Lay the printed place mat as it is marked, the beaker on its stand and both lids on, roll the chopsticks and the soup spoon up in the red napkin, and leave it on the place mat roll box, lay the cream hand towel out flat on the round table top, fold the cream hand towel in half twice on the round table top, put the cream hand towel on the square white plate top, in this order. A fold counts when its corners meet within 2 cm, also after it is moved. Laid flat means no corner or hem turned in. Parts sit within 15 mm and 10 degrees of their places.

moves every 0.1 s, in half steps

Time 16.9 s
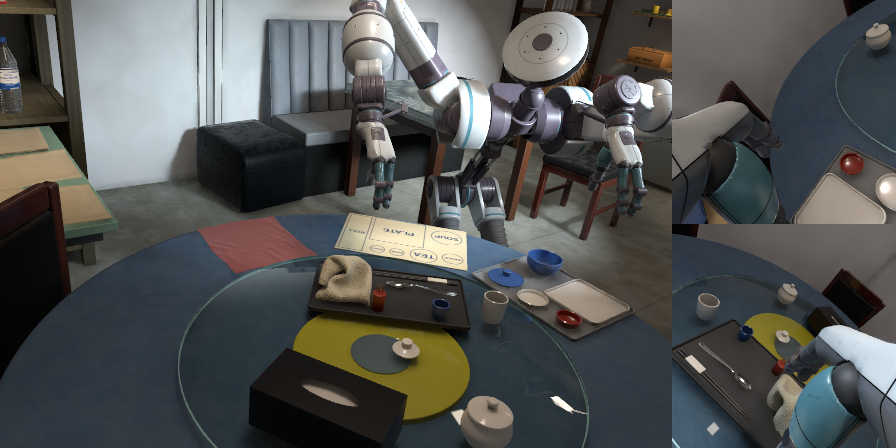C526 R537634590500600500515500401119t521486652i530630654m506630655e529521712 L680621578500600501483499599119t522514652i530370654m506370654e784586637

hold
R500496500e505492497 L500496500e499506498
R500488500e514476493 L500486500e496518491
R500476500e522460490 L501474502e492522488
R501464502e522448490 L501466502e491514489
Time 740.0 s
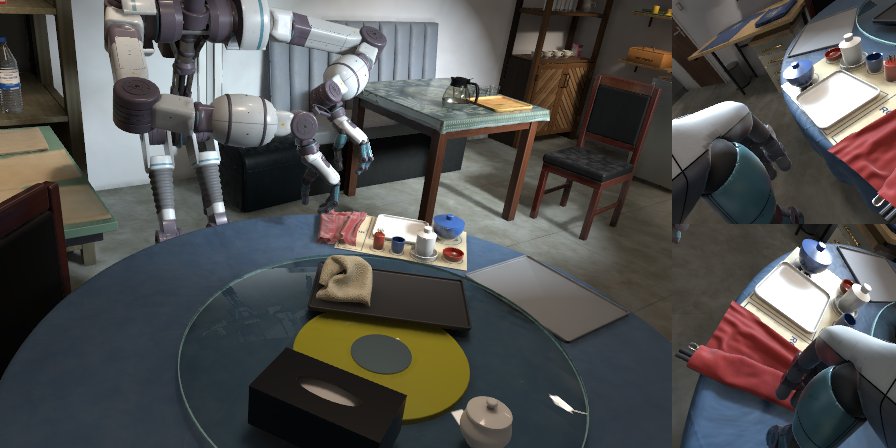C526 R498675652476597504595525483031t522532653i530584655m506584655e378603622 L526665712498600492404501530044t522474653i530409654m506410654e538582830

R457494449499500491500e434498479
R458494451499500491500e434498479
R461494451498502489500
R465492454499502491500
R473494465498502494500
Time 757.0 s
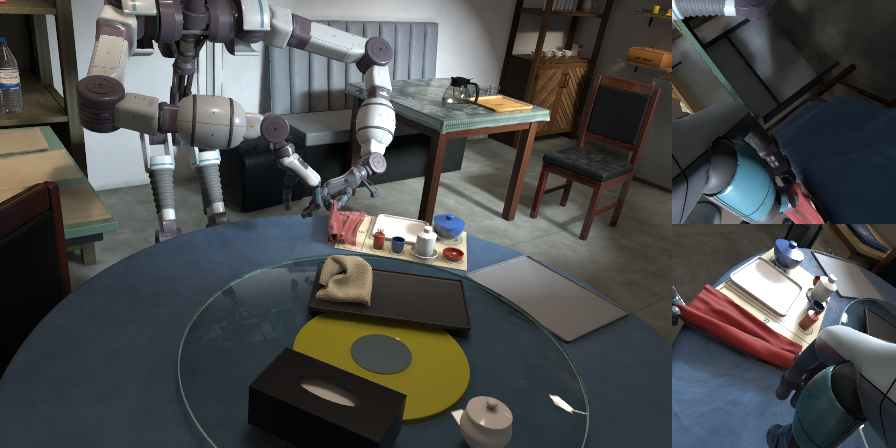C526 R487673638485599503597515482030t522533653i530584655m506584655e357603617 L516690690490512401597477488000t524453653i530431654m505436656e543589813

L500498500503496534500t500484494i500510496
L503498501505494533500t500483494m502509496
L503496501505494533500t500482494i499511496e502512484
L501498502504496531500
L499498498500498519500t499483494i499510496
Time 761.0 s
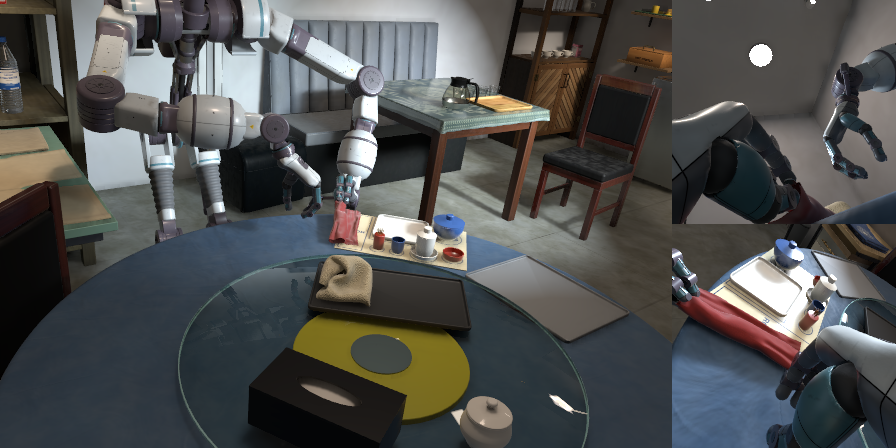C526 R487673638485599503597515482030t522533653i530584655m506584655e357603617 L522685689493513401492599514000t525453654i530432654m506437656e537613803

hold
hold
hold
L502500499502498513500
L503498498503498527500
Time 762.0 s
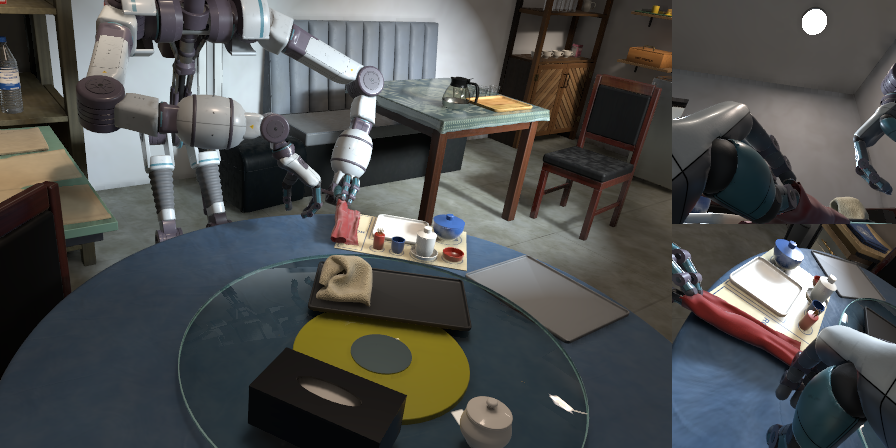C526 R487673637485599503597515482030t522533653i530584655m506584655e357603617 L524685688492513401459590515000t525453654i530432654m506437656e537613804

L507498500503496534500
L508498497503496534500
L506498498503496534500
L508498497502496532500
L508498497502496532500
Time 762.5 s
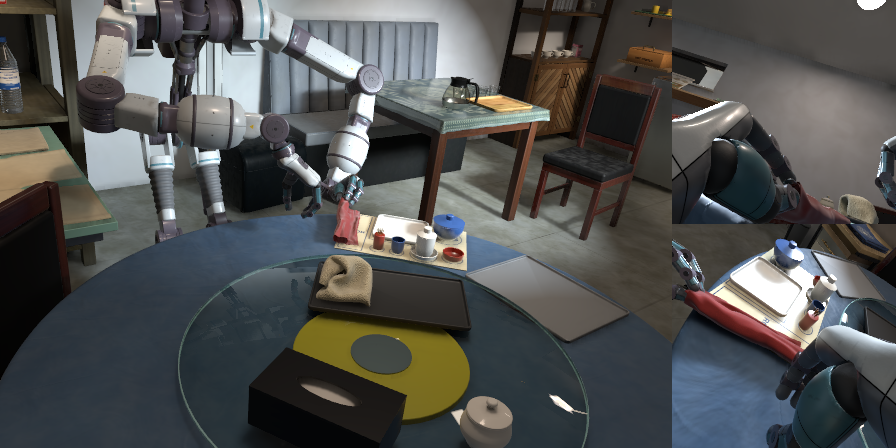C526 R487673638485599503597515482030t522533653i530584655m506584655e357603617 L526684688491513401434574515000t525453654i530432654m506437656e537612806

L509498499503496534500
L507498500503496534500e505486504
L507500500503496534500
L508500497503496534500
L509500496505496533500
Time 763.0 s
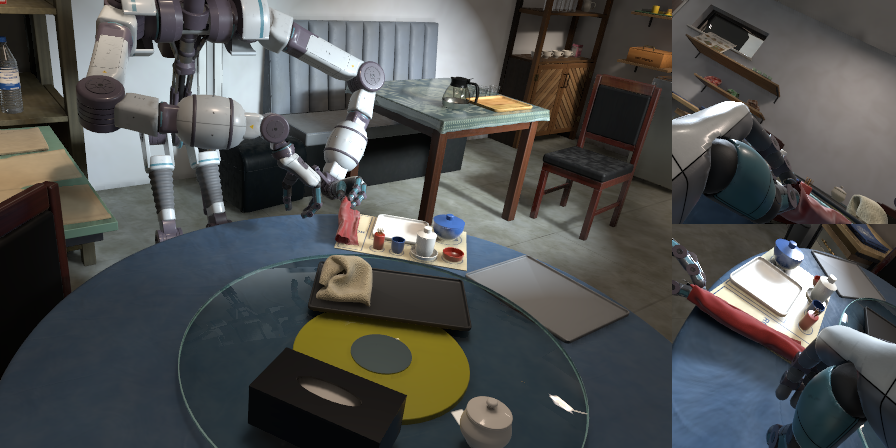C526 R487673638485599503597515482030t522533653i530584655m506584655e357603617 L528684688491512401413548514000t525453654i530432654m506437656e538610808

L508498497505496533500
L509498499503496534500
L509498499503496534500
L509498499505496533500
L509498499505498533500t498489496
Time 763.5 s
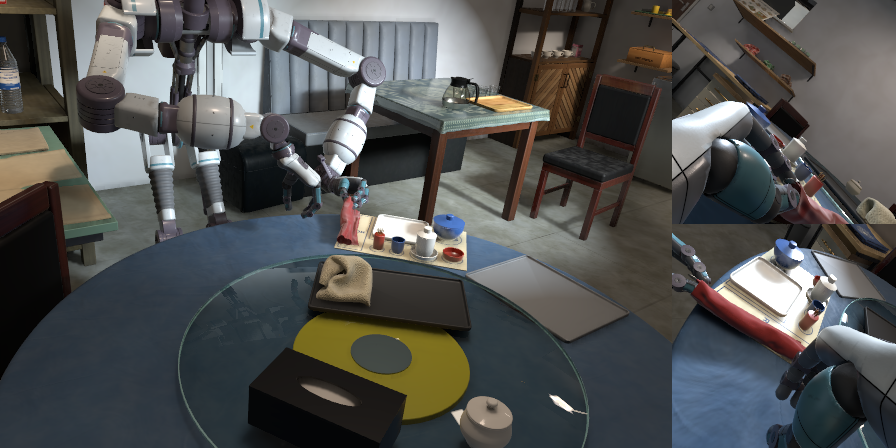C526 R487673638485599503597515482030t522533653i530584655m506584655e357603617 L530684687491512401403520511000t525453654i530432654m506437656e538606811

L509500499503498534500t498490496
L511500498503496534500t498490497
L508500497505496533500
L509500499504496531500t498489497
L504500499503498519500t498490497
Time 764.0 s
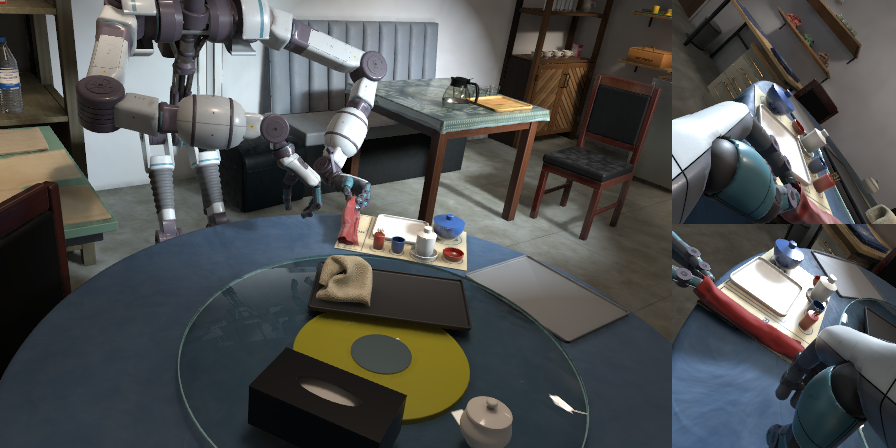C526 R487673638485599503597515482030t522533653i530584655m506584655e357603617 L532684687490512401401491509000t525453654i530432654m506437656e539601814

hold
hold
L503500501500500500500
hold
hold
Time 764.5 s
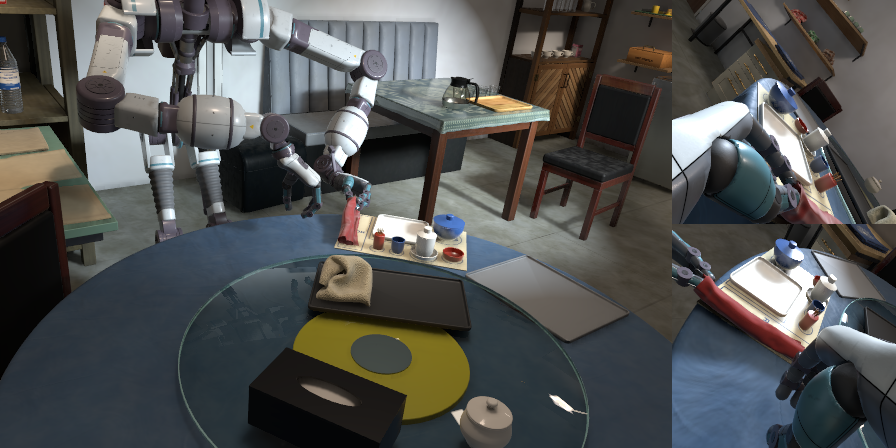C526 R487673638485599503597515482030t522533653i530584655m506584655e357603617 L533684687490512401401490509000t525453654i530432654m506437656e539601815

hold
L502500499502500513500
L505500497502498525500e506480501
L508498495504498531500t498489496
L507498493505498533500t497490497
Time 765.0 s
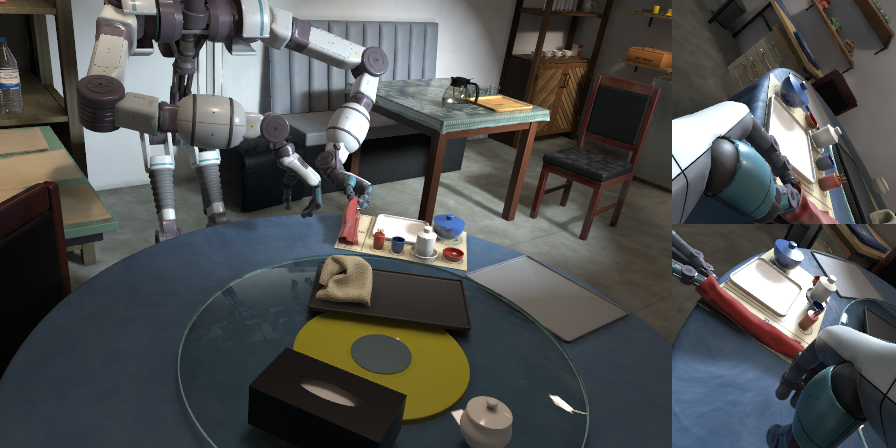C526 R487672637485599503597515482030t522533653i530584655m506584655e357602617 L534684686489512401404474507000t525453654i530432654m506437656e540598815

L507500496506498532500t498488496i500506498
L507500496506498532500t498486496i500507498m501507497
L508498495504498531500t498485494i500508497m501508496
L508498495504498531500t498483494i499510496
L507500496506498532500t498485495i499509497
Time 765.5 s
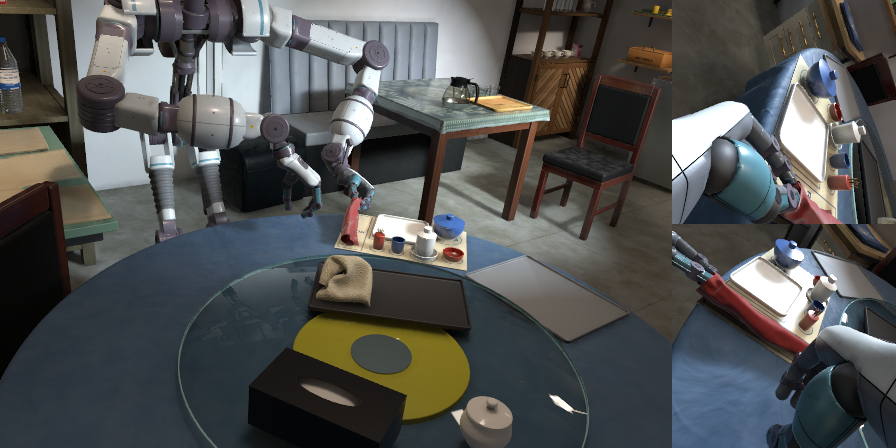C526 R487673638485599503597515482030t522533653i530584655m506584655e357602617 L535684685488512401415448504000t525453654i530432654m506437656e541593817

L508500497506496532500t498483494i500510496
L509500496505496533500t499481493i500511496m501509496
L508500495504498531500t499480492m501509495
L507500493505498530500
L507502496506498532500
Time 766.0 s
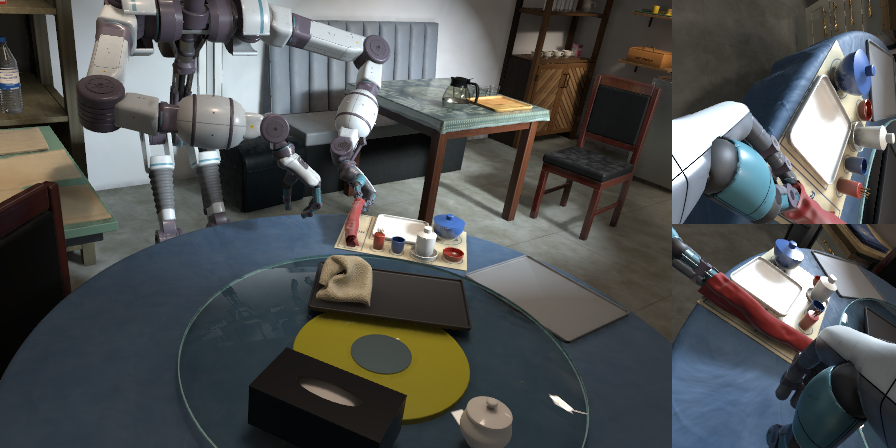C526 R487673638485599503597515482030t522533653i530584655m506584655e357602617 L537684684488512402433426499000t525453653i530432654m506437656e541588819

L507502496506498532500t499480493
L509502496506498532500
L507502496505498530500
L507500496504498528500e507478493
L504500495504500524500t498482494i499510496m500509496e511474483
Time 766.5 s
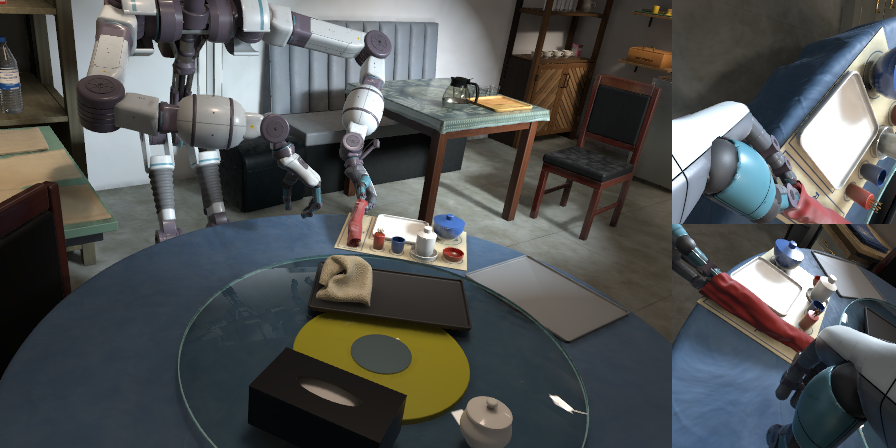C526 R487673638485599503597515482030t522533653i530584655m506584655e357603617 L539685683487512402455411495000t525453653i530432654m506437656e542584820

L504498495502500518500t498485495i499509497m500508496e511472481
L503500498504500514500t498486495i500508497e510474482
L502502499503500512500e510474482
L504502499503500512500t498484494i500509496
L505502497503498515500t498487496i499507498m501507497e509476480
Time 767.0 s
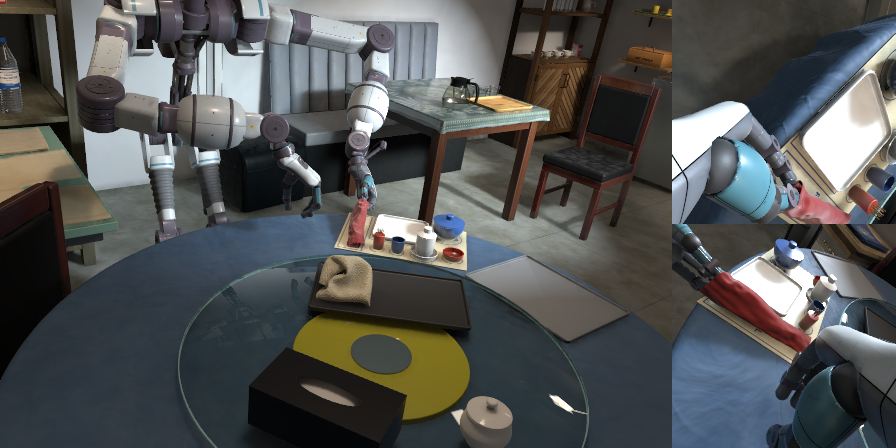C526 R487673638485599503597515482030t522533653i530584655m506584655e357603617 L539685682486513402465407493000t525453653i530432654m505437656e544578815

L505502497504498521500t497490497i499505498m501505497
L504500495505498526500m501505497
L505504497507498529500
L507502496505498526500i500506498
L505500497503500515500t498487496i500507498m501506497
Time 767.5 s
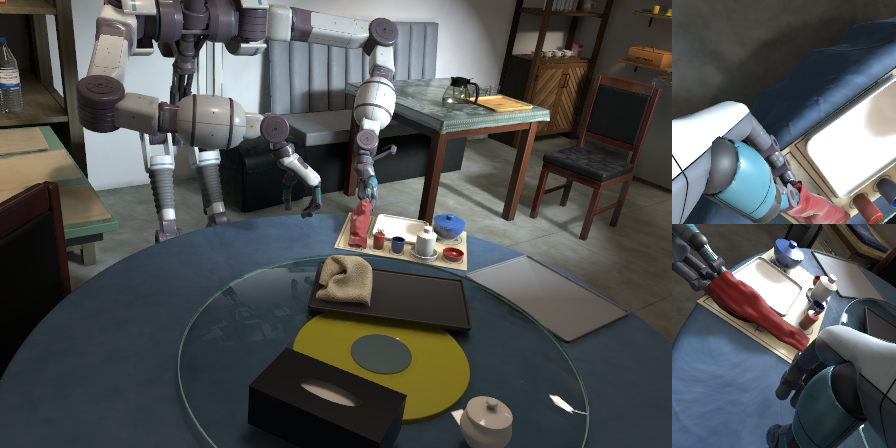C526 R487673638485599503597515482030t522533653i530584655m506584655e357602617 L541685681485513402488401489000t525453654i530432654m506437656e546572810

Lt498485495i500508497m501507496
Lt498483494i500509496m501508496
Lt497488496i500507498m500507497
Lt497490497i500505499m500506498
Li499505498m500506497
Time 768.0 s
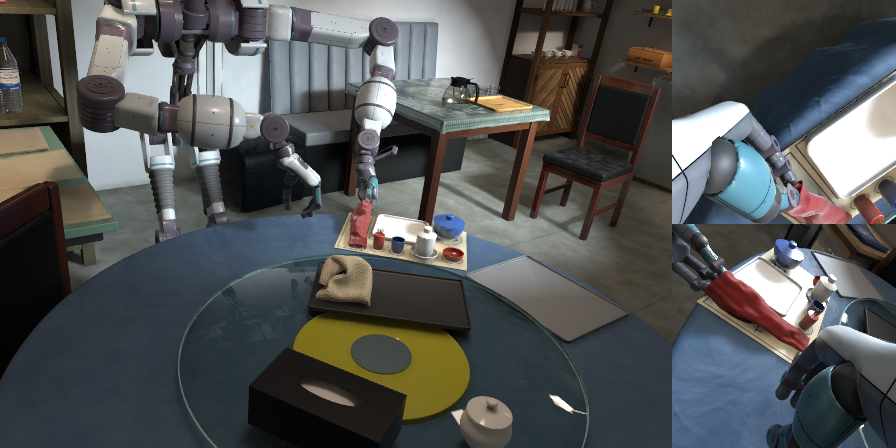C526 R487673638485599503597515482030t522533653i530584655m506584655e357602617 L541685681485513402488401489000t525453654i530432655m505437656e546571810

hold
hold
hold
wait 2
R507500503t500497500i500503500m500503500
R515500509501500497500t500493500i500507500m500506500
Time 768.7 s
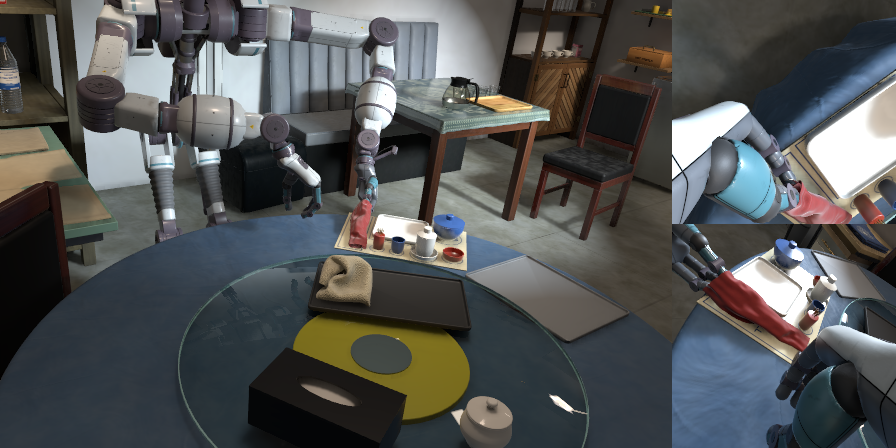C526 R487673638485599503597515482032t522532653i530584655m506585655e358603617 L541685681485513402488401489000t525453654i529432654m505437656e546571810

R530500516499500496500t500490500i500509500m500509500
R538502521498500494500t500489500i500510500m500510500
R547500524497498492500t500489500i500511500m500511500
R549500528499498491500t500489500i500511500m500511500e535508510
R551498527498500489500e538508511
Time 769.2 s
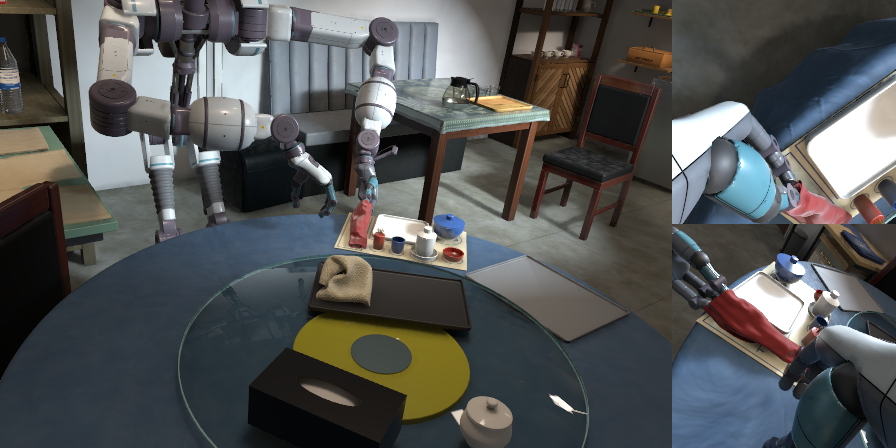C526 R497673643491600502598510483064t521516653i530601655m506601655e365605620 L541685681485513402488401489000t525453654i529432654m505437656e546571810

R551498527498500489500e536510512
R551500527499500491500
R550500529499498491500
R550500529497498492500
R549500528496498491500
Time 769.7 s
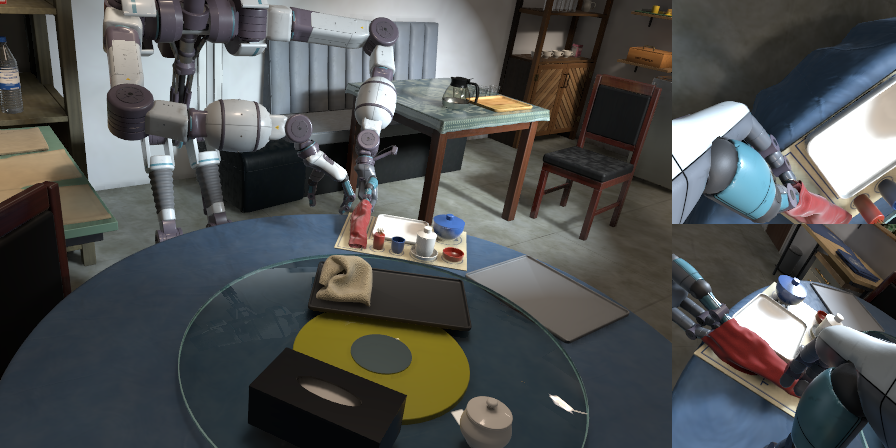C526 R510673650498600501599502484071t521512653i530604655m506604655e375608623 L541685681485513402488401489000t525453654i529432654m505437656e546571810

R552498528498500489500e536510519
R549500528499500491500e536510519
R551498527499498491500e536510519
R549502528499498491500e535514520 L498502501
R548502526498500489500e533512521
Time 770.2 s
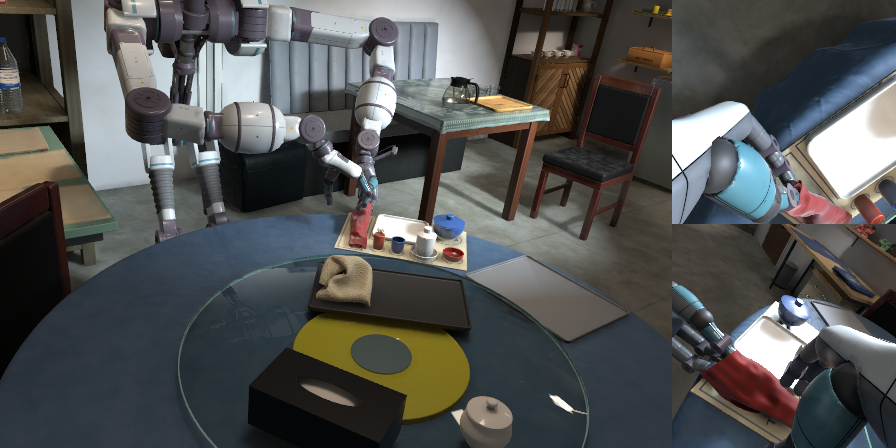C526 R523673657505600500599495485071t521512653i530604655m506604655e384611629 L541685681485513402488401489000t525453654i529432654m505437656e546571810

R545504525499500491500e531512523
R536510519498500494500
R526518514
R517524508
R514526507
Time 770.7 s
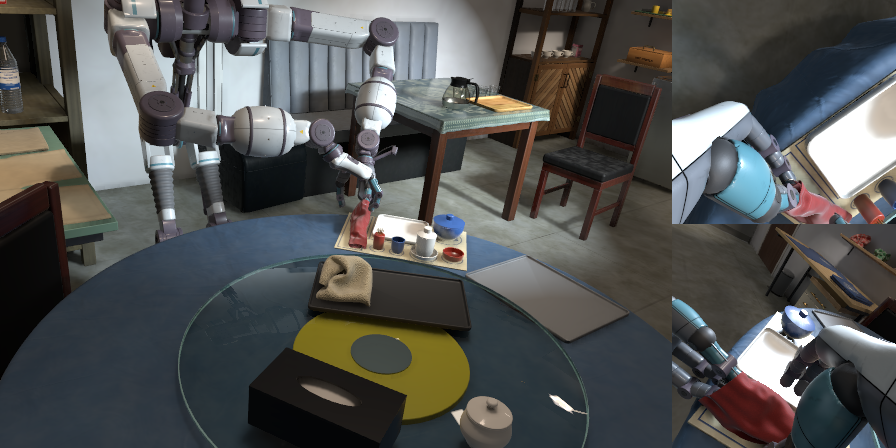C526 R532676661509600499598491485071t521512653i530604655m506604655e391614634 L541685681485513402488401489000t525453654i529432654m505437656e546571810

R513526506
R510526505
R508524505
R505522504
R503518501
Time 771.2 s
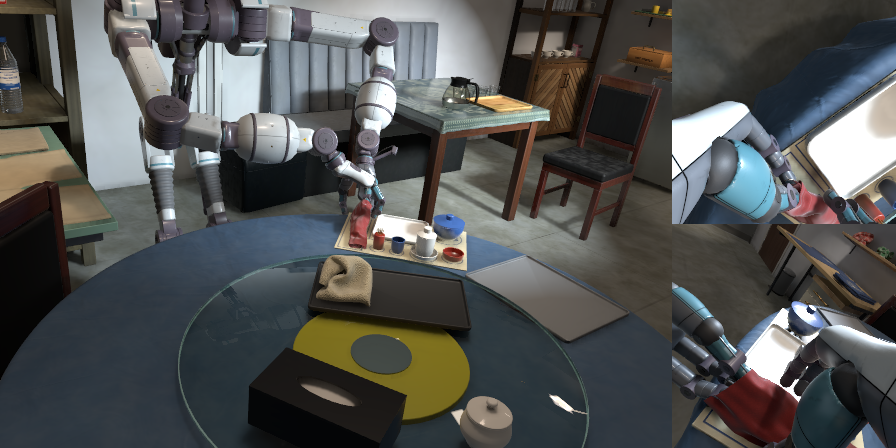C526 R535682663509600499598491485071t521512653i530604655m506604655e393617637 L541685681485513402488401489000t525453654i529432654m505437656e546571810

R500516500
R500516500
R500514500
R500512500
R500506500
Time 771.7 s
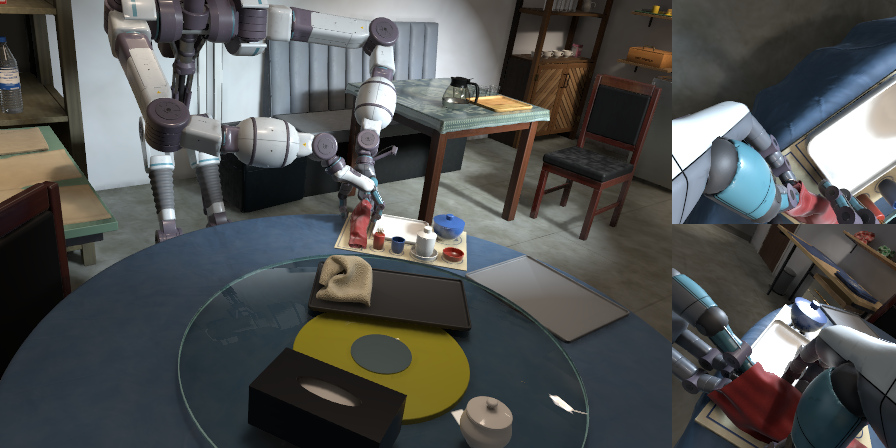C526 R535686663510600499598490485071t521512653i530604655m506604655e393619638 L541685681485513402488401489000t525453654i529432654m505437656e546571810

R500504500
hold
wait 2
R500500500499500498500t500503500i500499500m500499500
R500500500499500496500t500507500i500497500m500498500
R500502500499500496500t500503500i500499500
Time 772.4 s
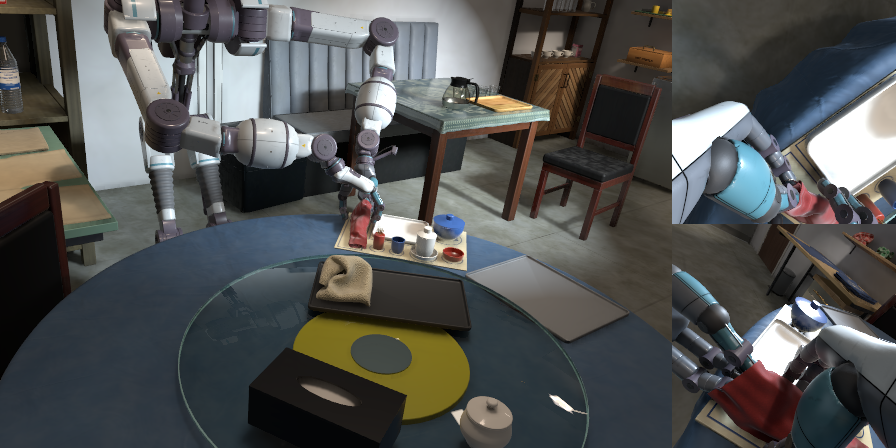C526 R535686663511599499598489485067t522515653i530603655m506603655e393620638 L541685681485513402488401489000t525453654i529432654m505437656e546571810

R502502499499500496500t500503500i500496500m500496500e496500498
R503500501499500496500i500499500m500499500
R502500499499500496500t500505500i500496500m500498500
Rt500502500i500498500m500497500
R502502499499500496500t500503500i500495500m500495500
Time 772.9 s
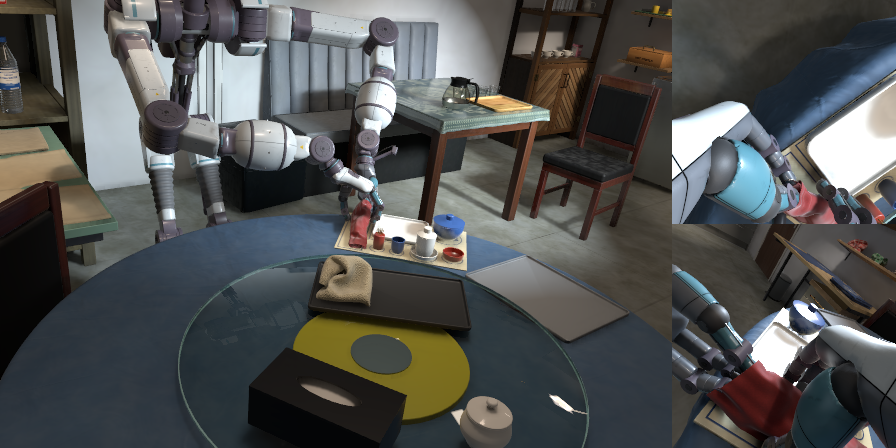C526 R535687662514599498598486485059t522520653i530599655m506600655e391621638 L541685681485513402488401489000t525453654i529432654m505437656e546571810

Rt500499500i500499500m500499500
R500502500499500496500t500504500i500497500m500499500
R502500499t500508499i500495499m500498499
Rt500508499
Rt500507499i500495499m500496499
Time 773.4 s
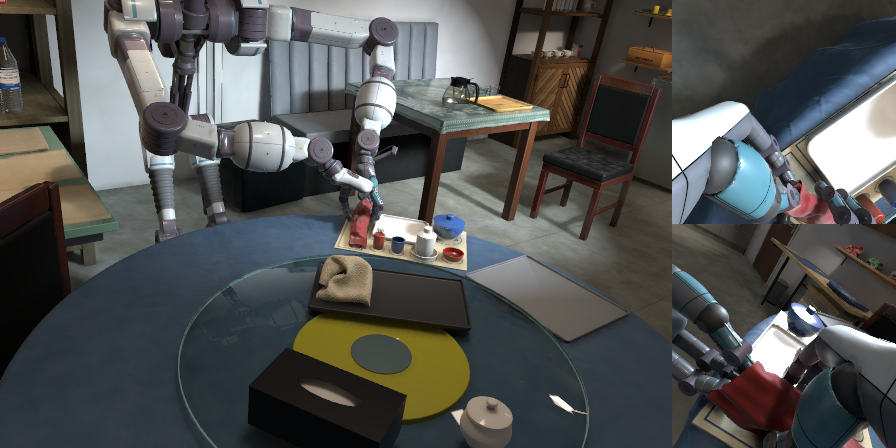C526 R536687662517599498597483485049t522525653i530594654m506596654e390622638 L541685681485513402488401489000t525453654i529432654m505437656e546571810

Ri500497500
Rt500503500m500497500
Rt500502500i500498500m500498500
Rt500503500i500497500m500497500
hold
R503500501t500503500i500497500m500497500
Rt500503500i500497500
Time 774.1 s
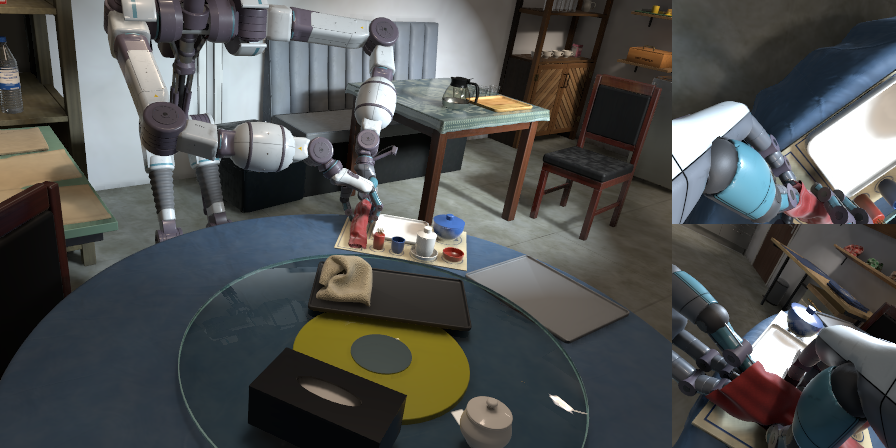C526 R536687662517599498597483485035t522533652i529587654m506590654e391622638 L541685681485513402488401489000t525453654i529432654m505437656e546571810

R500500500t500503500m500498500
Ri500498500m500498500
Rt500503500i500498500m500497500
Ri500497500
Rm500498500
Rt499500500i500499500
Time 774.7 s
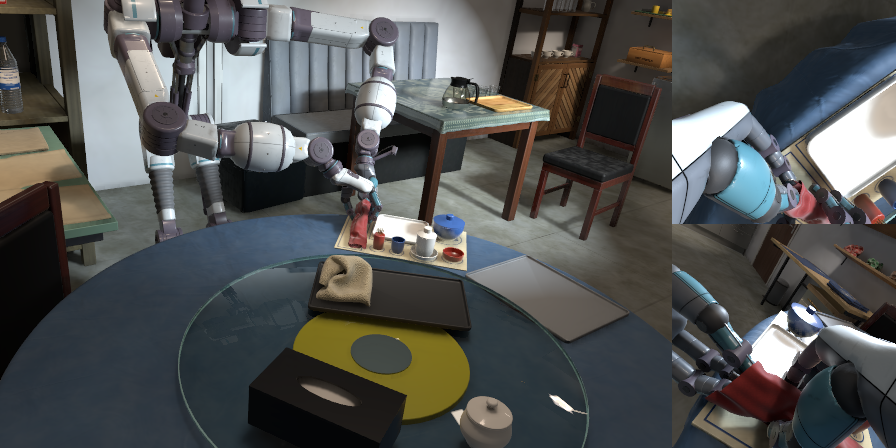C526 R536687662517599498597483485026t522537652i529582654m506586654e391622638 L541685681485513402488401489000t525453654i529432654m505437656e546571810

Rt499498500
hold
Rt500498501i500501501
Rt500498501m500500501
hold
Rm500499500
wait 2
R502500499t500501500i500498500m500499500
Ri500499500m500501501
R503500501t500504499i500497499m500499500
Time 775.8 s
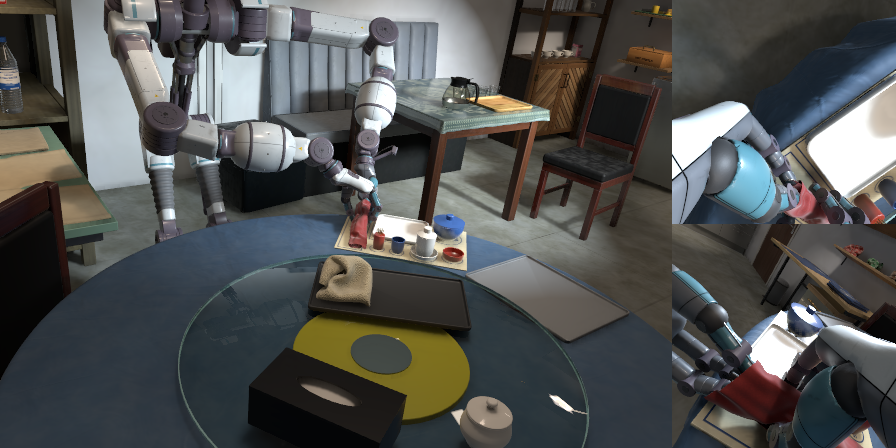C526 R536687662517599498597483485028t522535653i529583655m506585654e391622638 L541685681485513402488401489000t525453654i529432654m505437656e546571810

Rt500507498i500495498m500498499
Rt500508498i500495499m500497499
hold
hold
Ri500498500m500499500
hold
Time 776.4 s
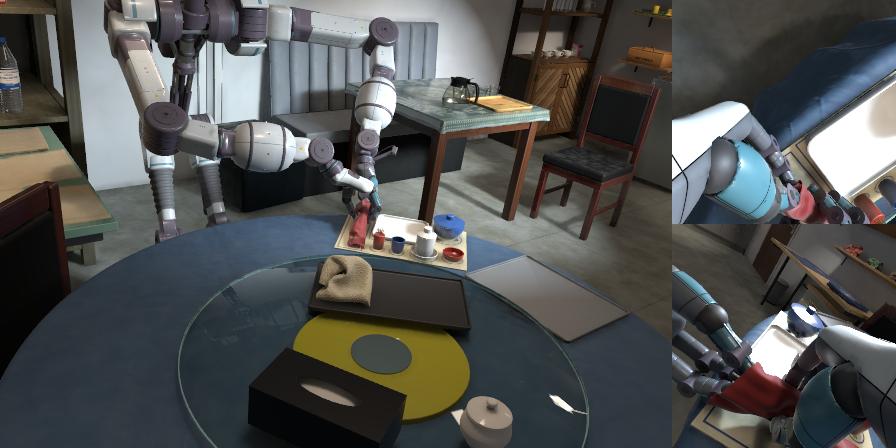C526 R536687662517599498597483485016t522543651i529578654m506582654e391622639 L541685681485513402488401489000t525453654i529432654m505437656e546571810

R502500499t500501500i500498499m500499500
Ri500498499m500499500
R500500500
Rt500501500
Ri500498500
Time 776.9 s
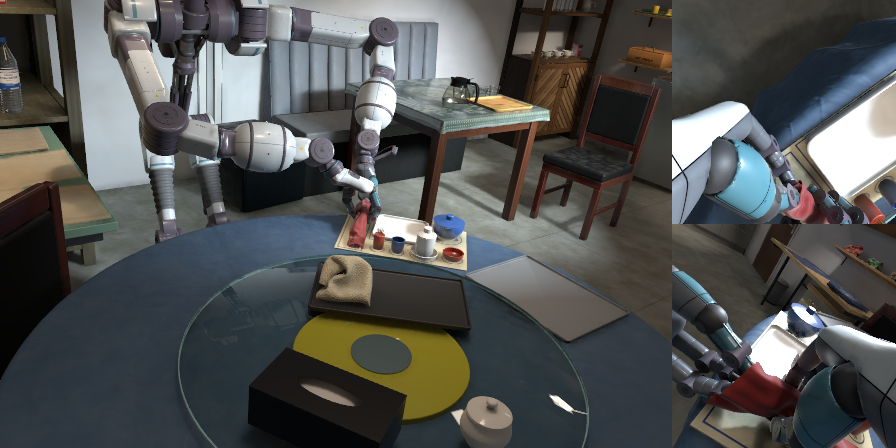C526 R536687662517599498597483485015t522543651i529577653m506581654e391622639 L541685681485513402488401489000t525453654i529432654m505437656e546571810

Rt500502500
Rm500499500
hold
Rt500502500i500497500m500499500
Rm500499500
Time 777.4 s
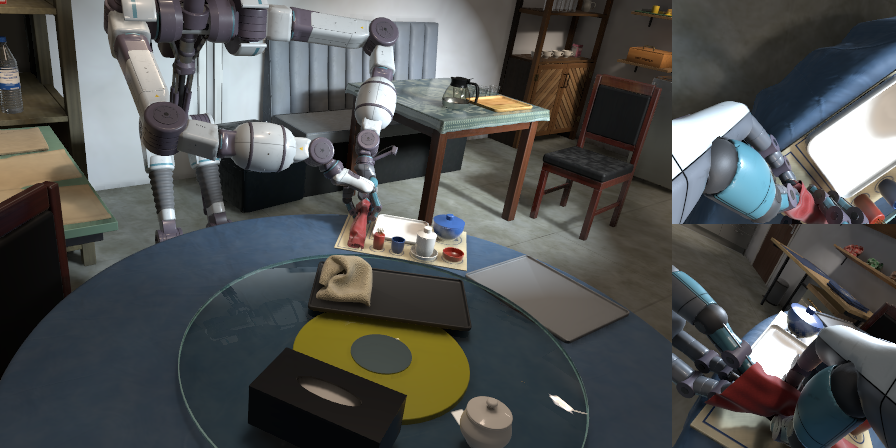C526 R536687662517599498597483485013t522544652i529576654m506580654e391622639 L541685681485513402488401489000t525453654i529432654m505437656e546571810

Rm500499500
Rt501503499i500496499m500498500
hold
hold
hold
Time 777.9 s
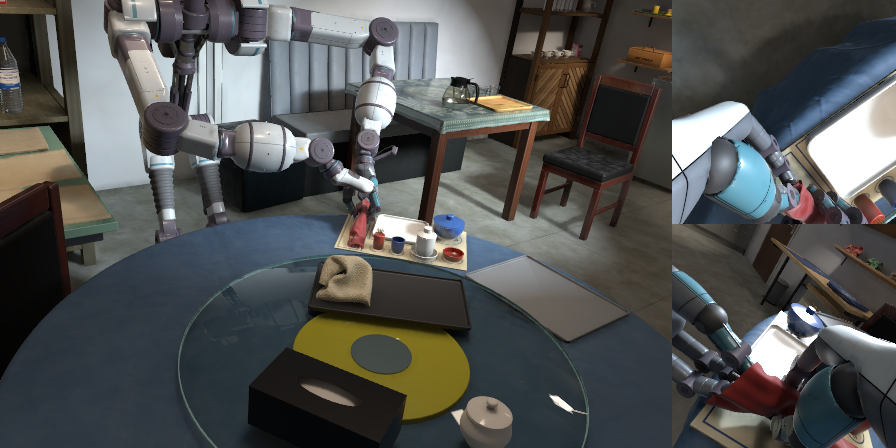C526 R536687662517599498597483485011t522544652i529576654m506578654e391622639 L541685681485513402488401489000t525453654i529432654m505438655e546571810

Lt497492497i500505499m501503498
Lt497497498i500500499m500497499
Rt500503500 Lt496504499i500496500m500488501
Lt496506500i500494500m500487501
Lt496506500i501494500m500489500
Rt500503499i500496499m500499500 Lt497504500i500497500m500487501
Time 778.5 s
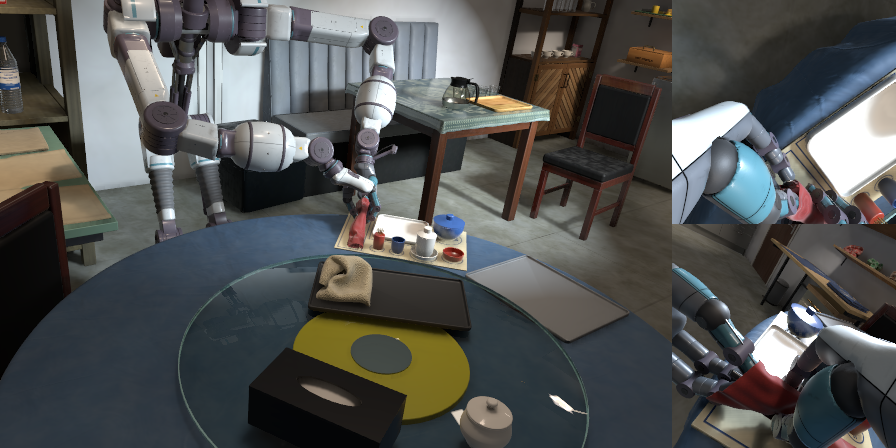C526 R536687662517599498597483485009t522546652i529574654m506578654e391622639 L540684681485513402488401488007t522458653i530426654m506435652e547570809

Lt497503500m501485502
Rm500499500 Lm500482504
Rm500499500 Lm500480505
Lm500479506
Lt500499500m500478507
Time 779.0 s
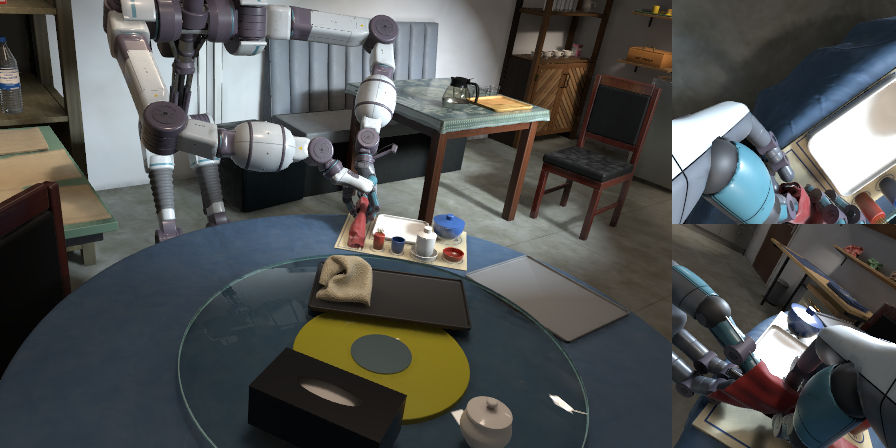C526 R536687662517598498597483485006t521547651i529572653m506577654e391622639 L540684682484514402488401488011t520461653i529425654m506433650e547569809

Rt501502500 Lm500477507
Lt500498499m500475507
Ri500498500m500499500 Lt501498499m500475507
Lt501499500m500474507
Rt500502500 Lm500473507
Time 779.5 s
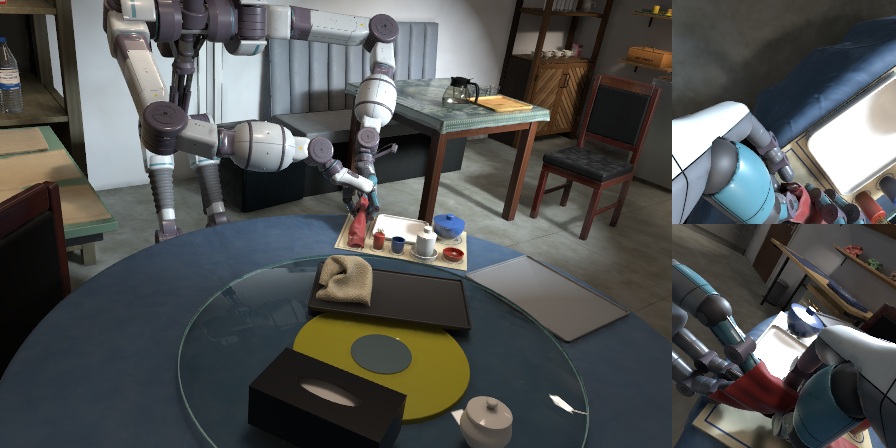C526 R536687662517598498597483485006t522547652i530572654m506576654e391622639 L540684681484514402488402487011t521459653i529425654m506430652e547568808

Rm500498500 Lm499473507
Lm499472506
Rt500501500 Lm499472506
Rt500499500i501500500 Lm499471506
L506514501
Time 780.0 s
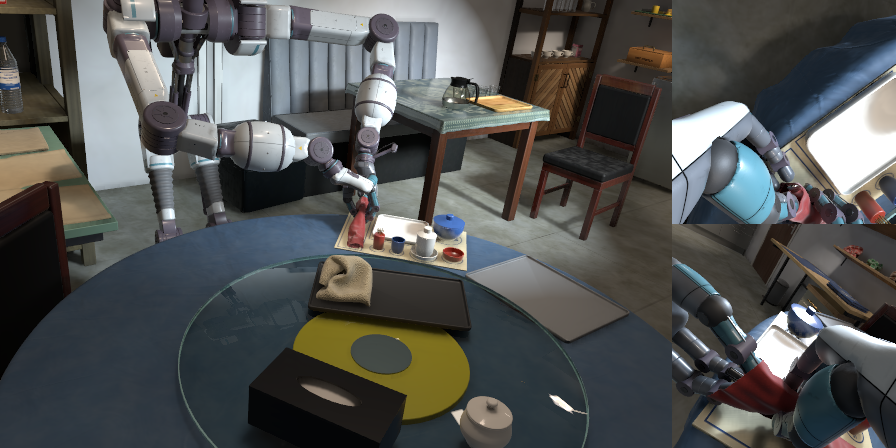C526 R536687662517598498597483485005t521547652i530571654m506575654e391622639 L540684681484515402487402487012t521459653i529425654m506429654e547568808

Rt500498500m500501500 L507514503m500470505
Ri500501501 L507514507
Rt500499501 L507514510m500469505
L506514513e494518520
L506512513m499470505
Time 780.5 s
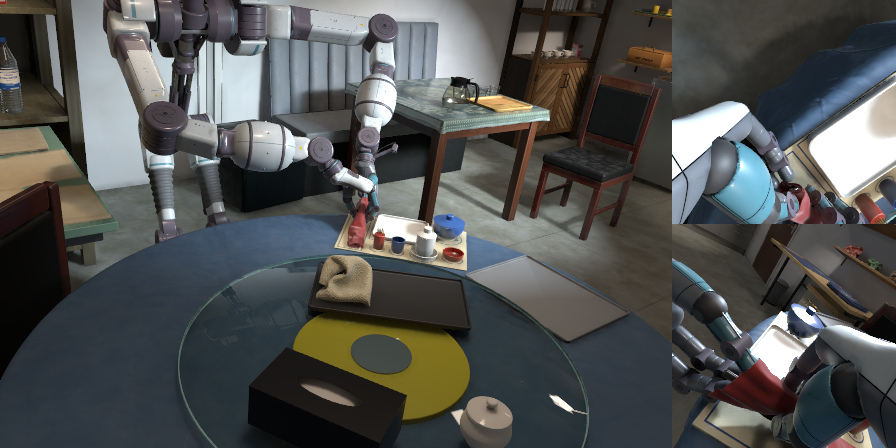C526 R536686662517598498597483485009t521545653i530573655m506576654e391622639 L541684683485514402489401487013t521459653i529425654m506426654e547568810

Rm500499500 L505510511
L504510514
L504512517
L504512521m499476504
L505510523m499477504
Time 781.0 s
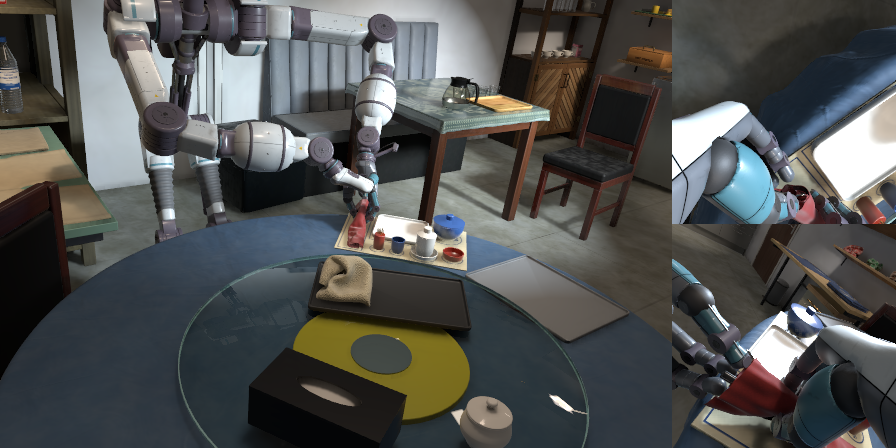C526 R536687662517599498597483485008t521545653i530573655m506575654e391623638 L541685687485514402489401488017t521459653i529425654m506417656e545569814

L505504523m499482503
L505502523m500490502
L506502527
L504500528m500497501
L504498528m500515498
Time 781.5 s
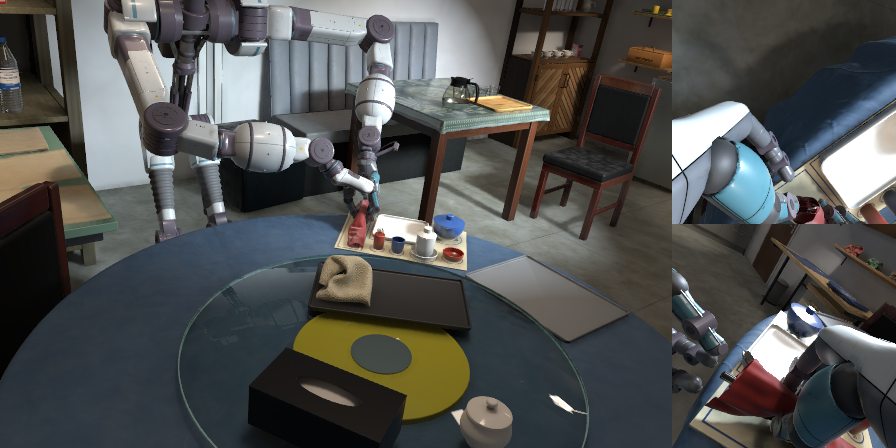C526 R536687662517599498597483485008t521545653i530573655m506575654e391622638 L543685693485513402488401489025t521459653i529425654m505403659e543570821

L504498528m501520496
L504500524m501518496
L502500518
L501500509m500504499
hold
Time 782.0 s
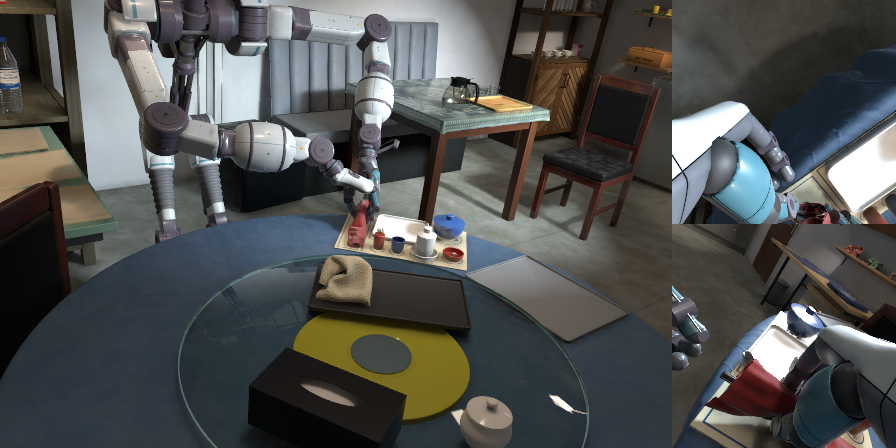C526 R536687662517599498597483485008t521545653i530573655m506575654e391622638 L543685698485513402488401489014t521459653i529425654m506424655e541570827

hold
hold
hold
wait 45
R500500500499500503500
R499502498501500504500
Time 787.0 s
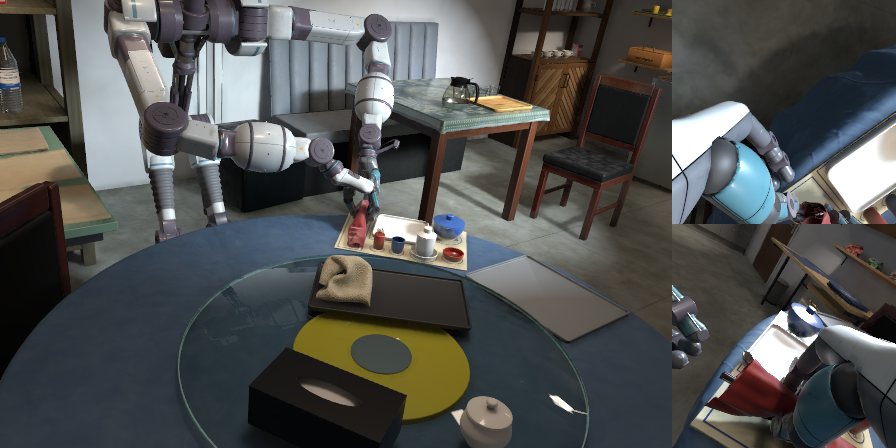C526 R536687662516599498597483485008t521545653i530573655m506575654e391622638 L544685698485513402488401489013t521459653i529425654m506425655e541570827

R499504498502500506500
R497506499502502506500
R497504499501502509500
R496504498501502509500
R498502497501502509500
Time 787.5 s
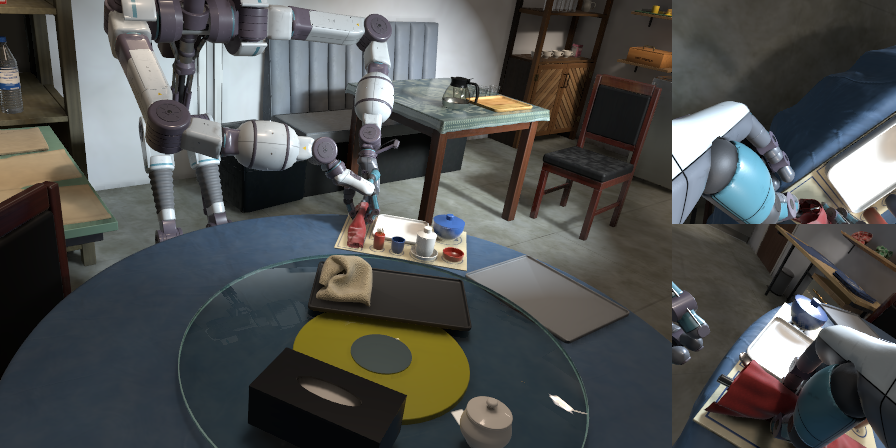C526 R536688662510599499598490484008t521545653i530573655m506575654e394620639 L544685698485513402488401489013t521459653i529425654m506425655e541570827

R496506498501502509500
R499504498500502507500
R497504499502502506500
R497504499502500506500
R497504499502500506500
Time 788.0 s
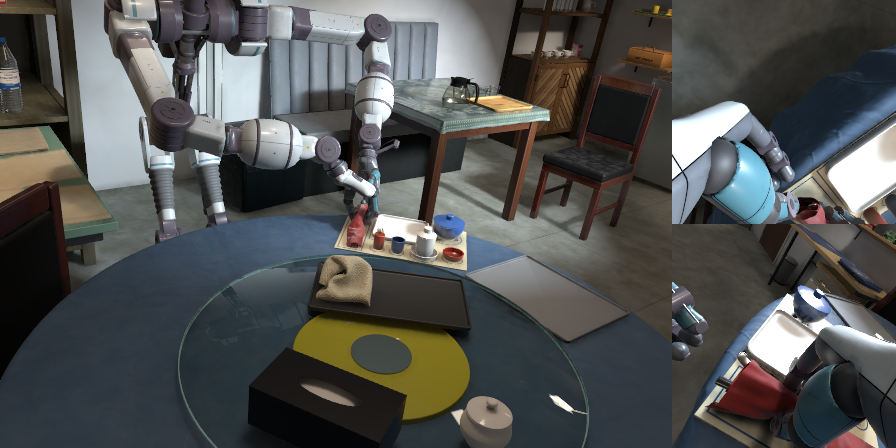C526 R535689662505600500598495482008t521545653i530573655m506575654e396619639 L544685698485513402488401489013t521459653i529425654m506425655e541570827

hold
hold
hold
hold
hold
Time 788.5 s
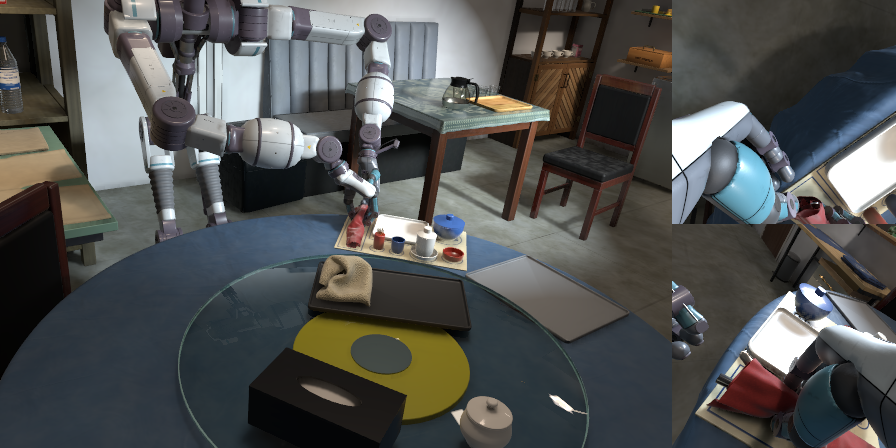C526 R534689662502600500598498482007t521546653i530573655m506575654e397618639 L544685698485513402488401489013t521459653i529425654m506425655e541570827

hold
hold
hold
hold
hold
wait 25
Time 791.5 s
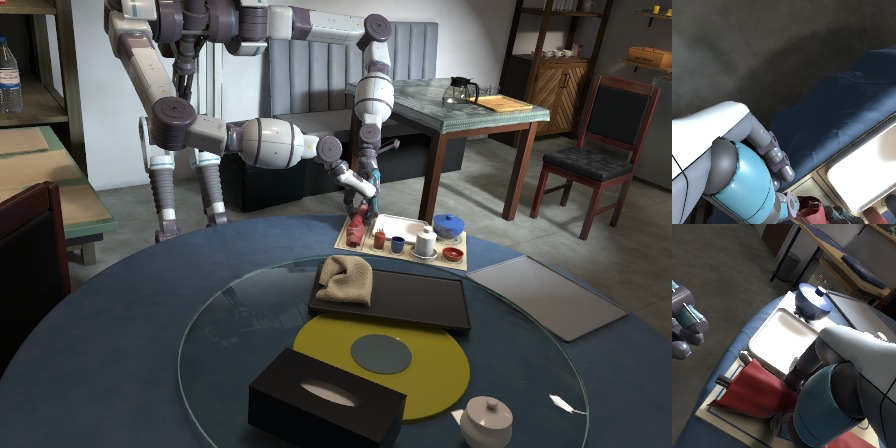C526 R534689662502600500598498482007t521546653i530573655m506575654e397618639 L544685698485513402488401489013t521459653i529425654m506425655e541570827

hold
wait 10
R499500498t500498500
R499498498t500494500i500504500m500502500
Rt500496500i499502500m500499500
Rt500494500i500505500m500503500
